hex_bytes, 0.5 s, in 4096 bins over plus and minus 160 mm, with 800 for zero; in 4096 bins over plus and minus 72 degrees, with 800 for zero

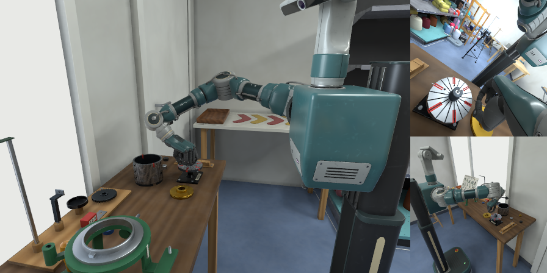R -68 392 872, 11 99 -3, 96 -12 -24, 0, tips 18 40 106, 19 53 108, 7 44 66, -10 42 59, -22 41 54. Base. Camera 469, 0 29 96, 100 0 0

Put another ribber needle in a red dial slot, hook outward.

8CC7C68538007FD840FF9800800800800800800800800800800800800800800800800800800
